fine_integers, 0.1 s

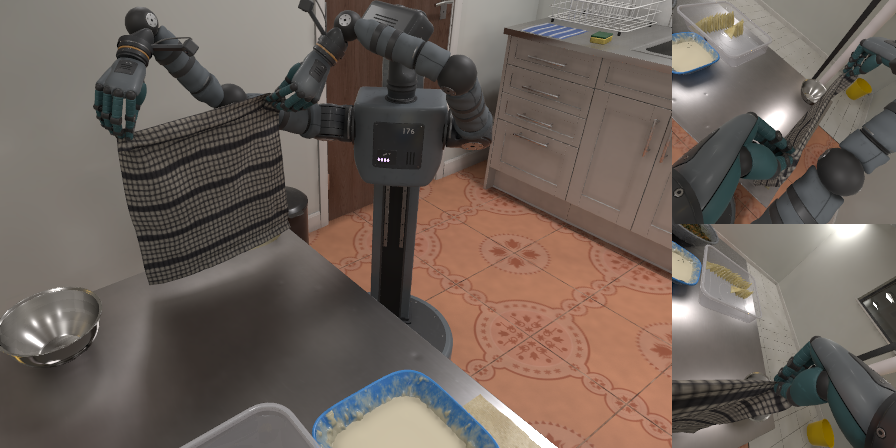R 465 -512 419, 24 -16 -96, 96 18 21, 0, tips 14 39 125, 19 51 126, 4 51 126, -12 47 122, -28 50 109. L 238 -278 417, -18 -79 -59, -93 -6 37, 0, tips 14 -44 124, 24 -53 127, 4 -53 127, -13 -47 122, -28 -49 109. Camera 1356 23 832, -83 -12 -55, -14 99 -1
46460,-51191,41949,18427,21802,434,0,1389,3886,12511,1944,5096,12572,383,5078,12564,-1238,4671,12176,-2794,4951,10913,23789,-27835,41676,17711,-13786,4765,0,1432,-4441,12407,2426,-5336,12657,413,-5319,12695,-1271,-4733,12167,-2798,-4873,10936

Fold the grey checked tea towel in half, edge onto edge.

46556,-51208,42496,18385,21661,455,0,1787,6516,11417,1935,3565,11978,459,4305,12172,-1238,4666,12177,-2787,4948,10914,23851,-27664,42289,17693,-13769,4889,0,1816,-6705,11353,1965,-3628,11932,480,-4365,12177,-1271,-4728,12167,-2791,-4870,10937
